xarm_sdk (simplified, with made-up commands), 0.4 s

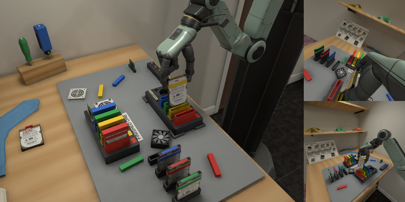R 513 -103 194, 9 20 -98, 92 -39 0, 42, tips 19 15 149, 19 98 150, 8 54 76, -13 51 68. Base. Camera 1049 238 649, -58 -48 -65, -64 77 0
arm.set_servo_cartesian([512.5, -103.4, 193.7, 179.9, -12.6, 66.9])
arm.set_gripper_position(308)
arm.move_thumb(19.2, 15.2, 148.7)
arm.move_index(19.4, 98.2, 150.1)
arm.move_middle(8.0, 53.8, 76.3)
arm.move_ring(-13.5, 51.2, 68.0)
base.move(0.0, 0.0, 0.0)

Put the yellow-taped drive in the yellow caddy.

arm.set_servo_cartesian([498.7, -108.3, 180.5, 180.2, -13.7, 66.9])
arm.set_gripper_position(197)
arm.move_thumb(20.8, 35.9, 145.8)
arm.move_index(21.4, 77.4, 147.9)
arm.move_ring(-13.4, 50.7, 68.3)
base.move(0.2, 0.0, 0.0)
